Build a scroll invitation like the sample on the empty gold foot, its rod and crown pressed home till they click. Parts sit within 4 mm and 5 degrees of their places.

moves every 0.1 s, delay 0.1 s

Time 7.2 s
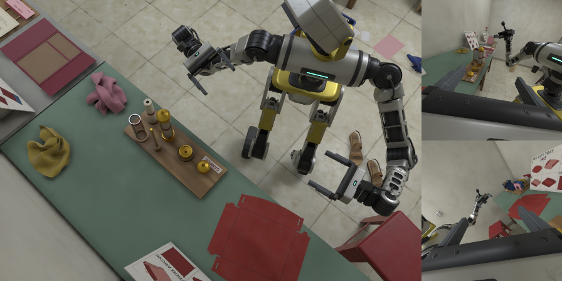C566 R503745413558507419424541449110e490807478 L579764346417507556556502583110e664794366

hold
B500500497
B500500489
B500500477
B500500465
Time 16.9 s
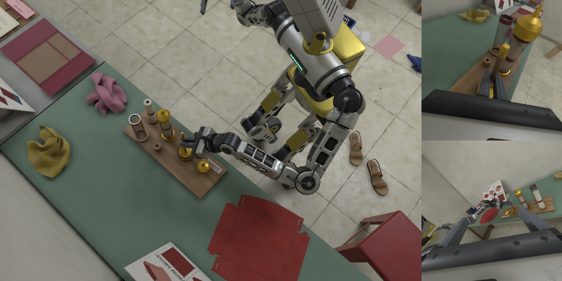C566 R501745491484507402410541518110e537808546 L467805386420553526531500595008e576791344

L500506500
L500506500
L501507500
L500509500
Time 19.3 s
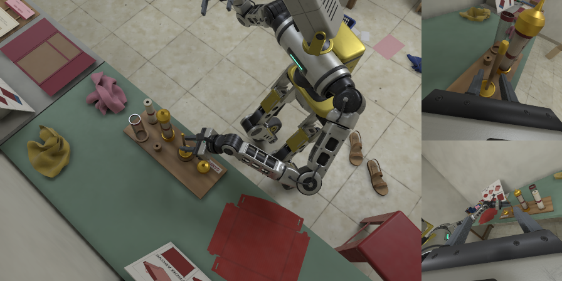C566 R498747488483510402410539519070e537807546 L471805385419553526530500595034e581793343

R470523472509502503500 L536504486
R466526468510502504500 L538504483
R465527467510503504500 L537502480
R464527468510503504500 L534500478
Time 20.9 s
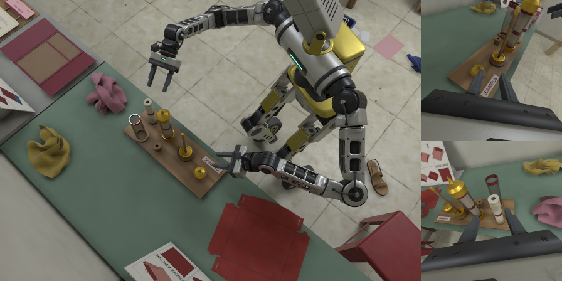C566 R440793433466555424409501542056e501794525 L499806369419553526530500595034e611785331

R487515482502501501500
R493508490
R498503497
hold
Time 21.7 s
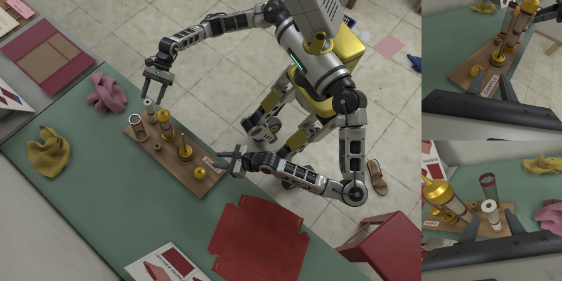C566 R435800425464556425410500543056e499795517 L499806369419553526530500595034e611785331

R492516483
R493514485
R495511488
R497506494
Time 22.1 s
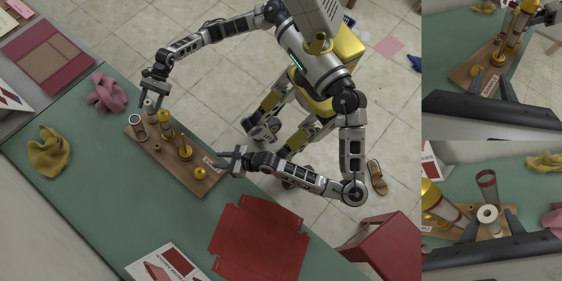C566 R432806419465556425410500543056e498797510 L499806369419553526530500595034e611785331

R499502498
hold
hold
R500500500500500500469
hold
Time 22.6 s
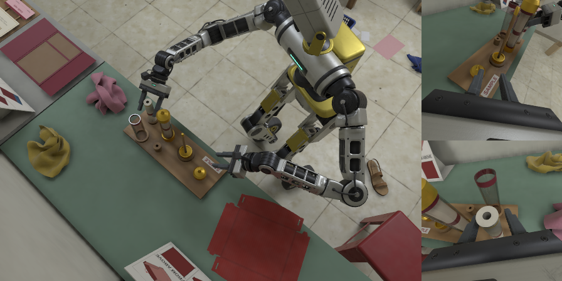C566 R432806418464556425410500543030e498797510 L499806369419553526530500595034e611785331

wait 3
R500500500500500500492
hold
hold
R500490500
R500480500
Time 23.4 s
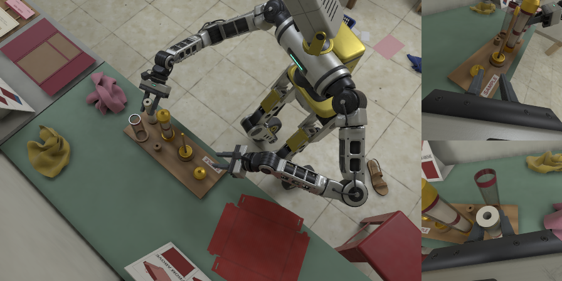C566 R432805418465556425410500543030e498796510 L499806369419553526530500595034e611785331

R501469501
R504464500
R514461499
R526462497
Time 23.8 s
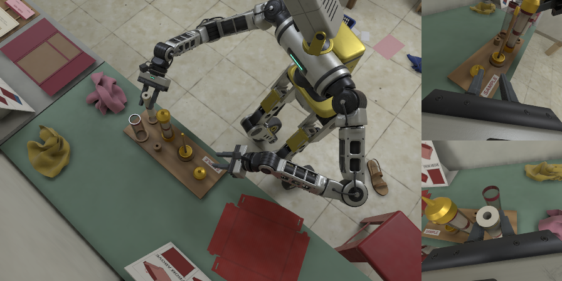C566 R434790418464556425410500543030e495791510 L499806369419553526530500595034e611785331

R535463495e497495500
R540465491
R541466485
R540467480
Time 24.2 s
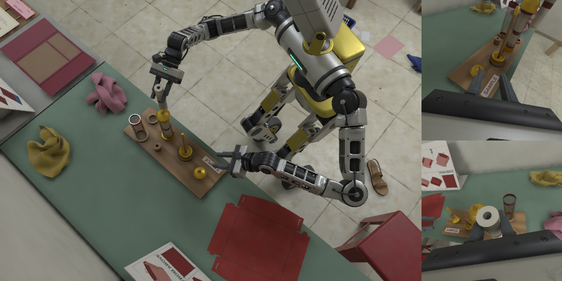C566 R451775415464556425410500543030e493788508 L499806369419553526530500595034e611785331

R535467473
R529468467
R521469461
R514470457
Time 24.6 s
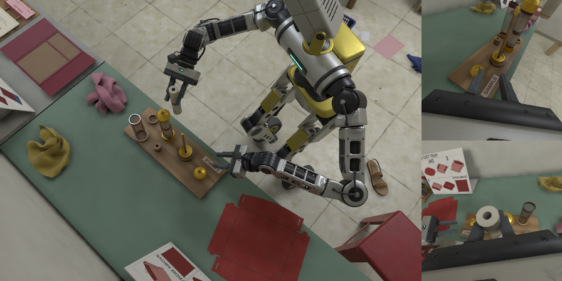C566 R463761401464556425410500543030e489780493 L499806369419553526530500595034e611785331

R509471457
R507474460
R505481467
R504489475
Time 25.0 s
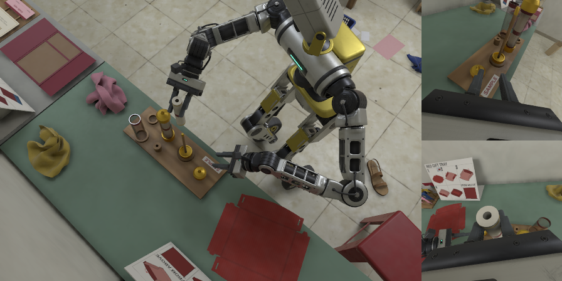C566 R467750382465556425410500543030e489769477 L499806369419553526530500595034e611785331

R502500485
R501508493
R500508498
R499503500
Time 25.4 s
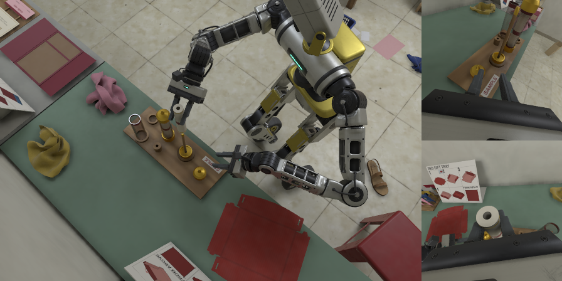C566 R467752379464556425410500543030e490769474 L499806369419553526530500595034e611785331

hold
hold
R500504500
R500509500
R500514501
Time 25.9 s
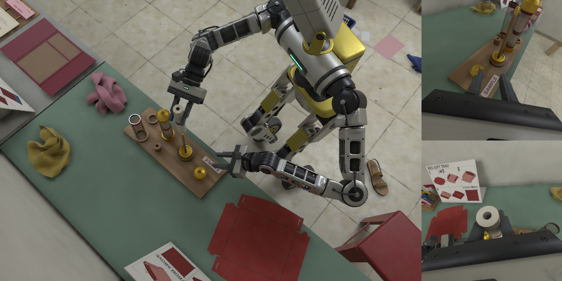C566 R467753379464556425410500543030e490771475 L499806369419553526530500595034e611785331

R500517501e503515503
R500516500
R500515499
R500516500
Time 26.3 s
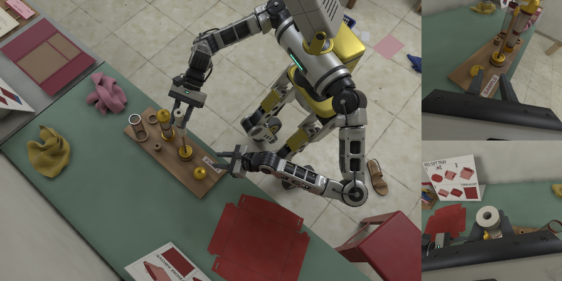C566 R467760379464556425410500543030e491776476 L499806369419553526530500595034e612785331

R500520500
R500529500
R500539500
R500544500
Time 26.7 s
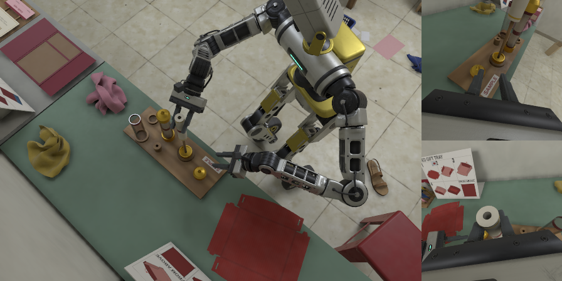C566 R467770379464556425410500543030e492783479 L499806369419553526530500595034e612785331

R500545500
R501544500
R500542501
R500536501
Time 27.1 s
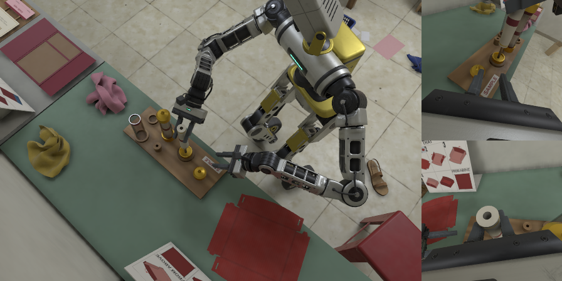C566 R467792380464556425410500543030e496794485 L499806369419553526530500595034e611785331

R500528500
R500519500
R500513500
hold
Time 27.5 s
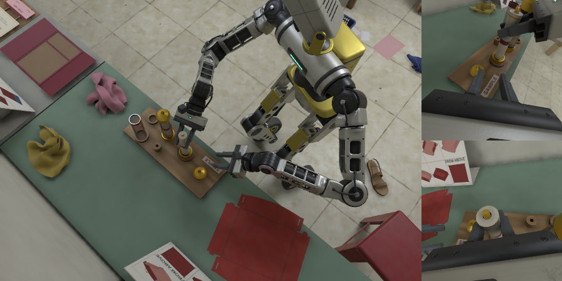C566 R467801380464556425410500543030e499798487 L499806369419553526530500595034e611785331

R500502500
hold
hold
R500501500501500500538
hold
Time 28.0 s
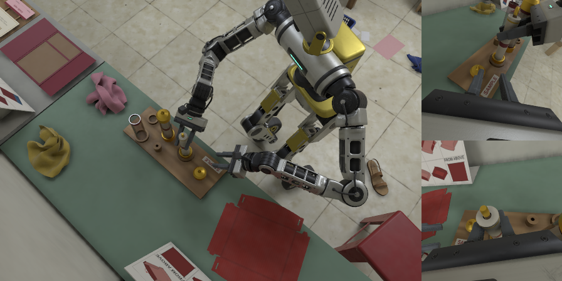C566 R467802380464556425410500543035e499798487 L499806369419553526530500595034e611785331

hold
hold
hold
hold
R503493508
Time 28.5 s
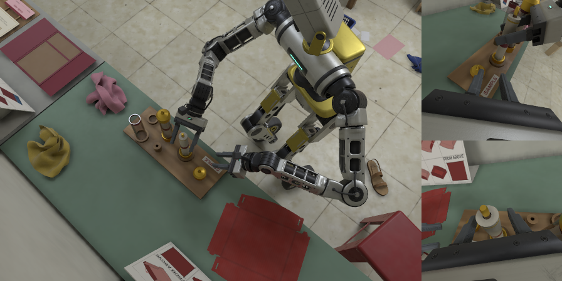C566 R468801380464556426410500543068e499798486 L499806369419553526530500595034e611785331

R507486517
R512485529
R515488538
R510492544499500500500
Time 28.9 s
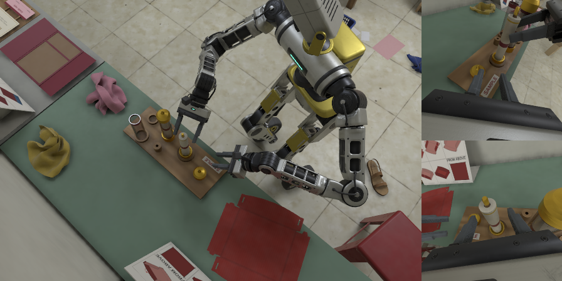C566 R472796391464556425410499543068e498798496 L499806369419553526530500595034e612785331

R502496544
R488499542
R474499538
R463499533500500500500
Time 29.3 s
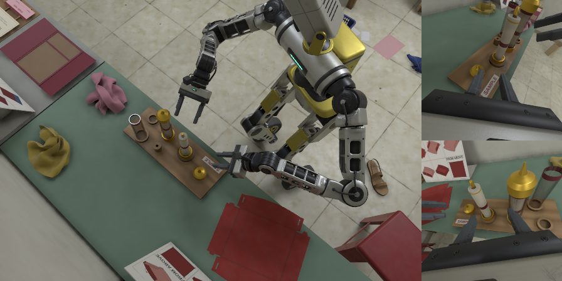C566 R468795409464556425410500543068e499796514 L499806369419553526530500595034e612785331

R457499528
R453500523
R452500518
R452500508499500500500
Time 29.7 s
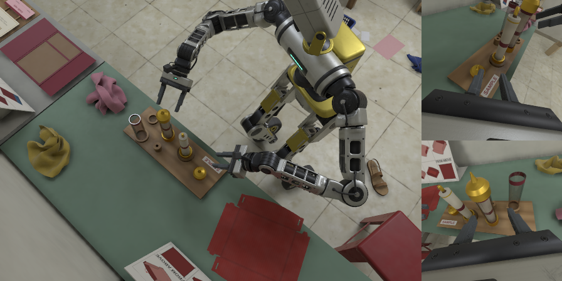C566 R448794419464555425410500543068e498791520 L499806369419553526530500595034e612785331

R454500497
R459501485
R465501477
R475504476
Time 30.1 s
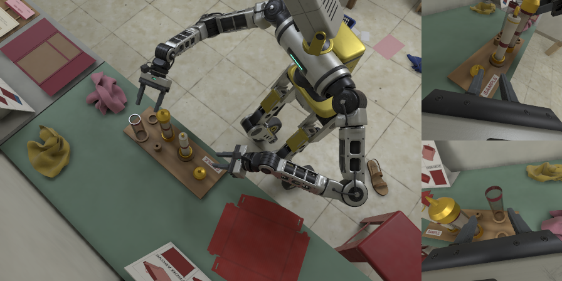C566 R430795415465555424409501542068e493788509 L499806369419553526530500595034e611785331

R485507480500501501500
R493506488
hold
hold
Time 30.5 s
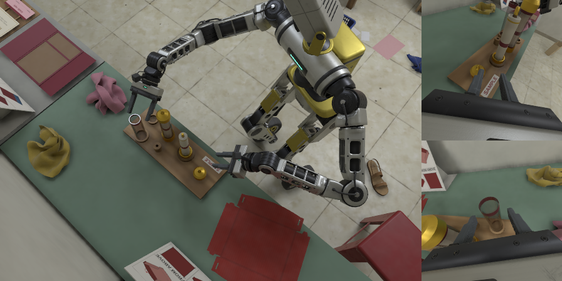C566 R426796409464554424410500543068e492787502 L499806369419553526530500595034e611785331

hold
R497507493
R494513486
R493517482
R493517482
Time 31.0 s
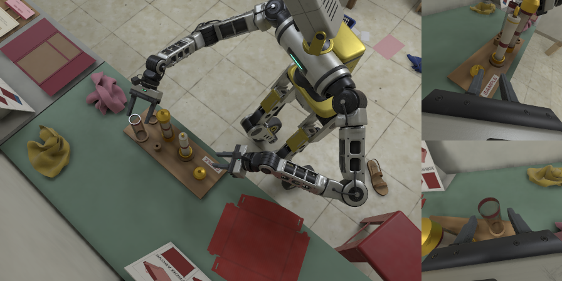C566 R424800405464554424410500543068e492788497 L499806369419553526530500595034e611785331

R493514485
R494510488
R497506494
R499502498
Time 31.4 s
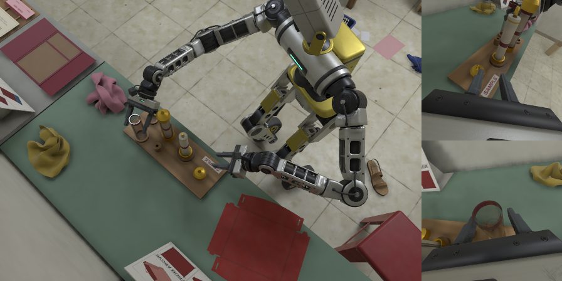C566 R421806399464554424410500543068e492787491 L499806369419553526530500595034e611785331

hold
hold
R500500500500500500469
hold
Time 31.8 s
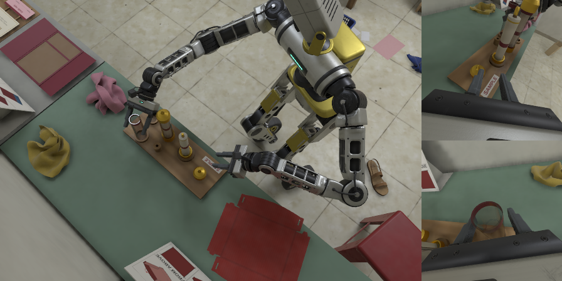C566 R421806399464554424410500543065e492787491 L499806369419553526530500595034e611785331

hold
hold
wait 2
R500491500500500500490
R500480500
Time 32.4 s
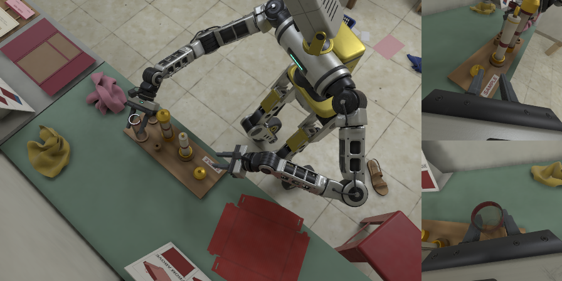C566 R421805399464554424410500543043e492787491 L499806369419553526530500595034e612785331

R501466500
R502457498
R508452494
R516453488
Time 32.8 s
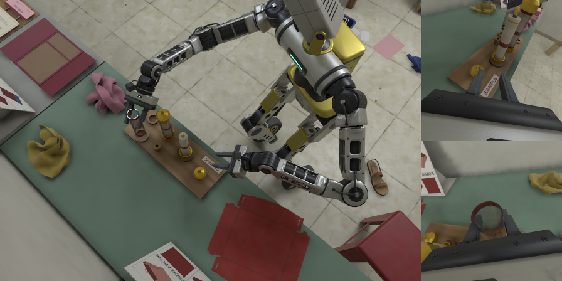C566 R422790399464554424410500543043e489780490 L499806369419553526530500595034e611785331

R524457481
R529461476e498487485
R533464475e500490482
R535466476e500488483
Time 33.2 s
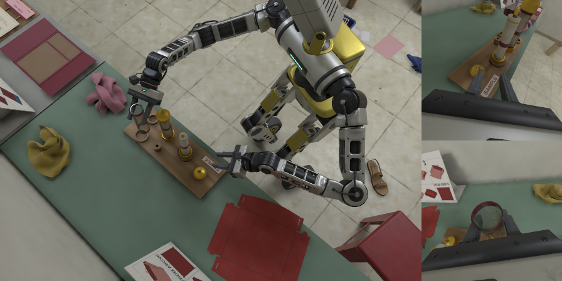C566 R433772390464555424410500543043e488774485 L499806369419553526530500595034e611785331

R537466479
R539466484
R542468488
R543471492
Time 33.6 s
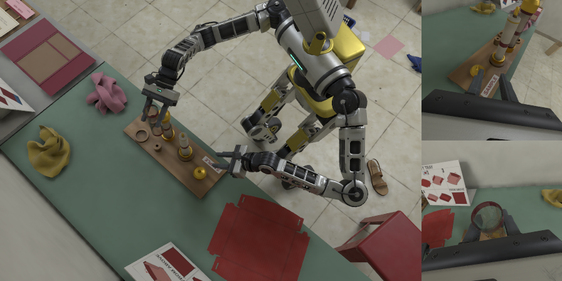C566 R452756381463554424410500543043e488768479 L499806369419553526530500595034e611785331

R539478494
R532487496
R523498497
R514508498
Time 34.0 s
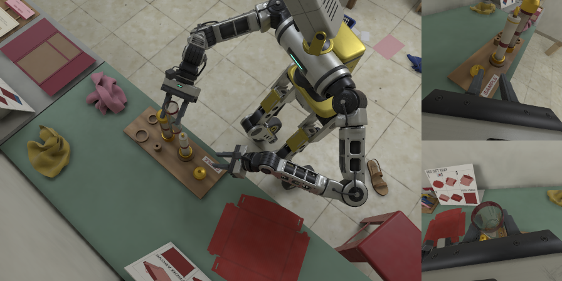C566 R466750380463554424410500543043e488765477 L499806369419553526530500595034e611785331

R506513499
R501513500
R500508500
R500503500
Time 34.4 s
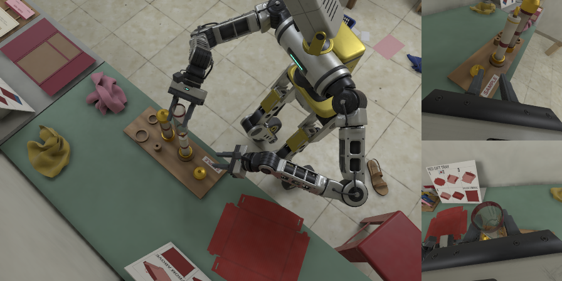C566 R467754379464554424410500543043e488769478 L499806369419553526530500595034e611785331

hold
hold
R500504501
R500509501
R500514500
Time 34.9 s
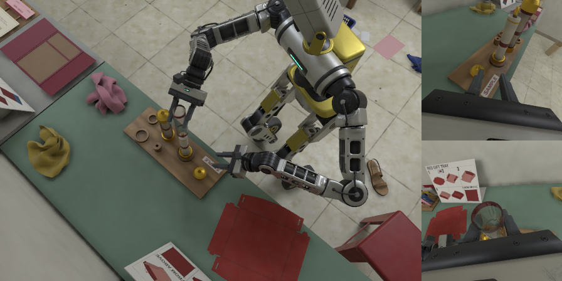C566 R467756380464554424410500543043e488770479 L499806369419553526530500595034e611785331

R500517500
R499520500
R499522500
R500525500
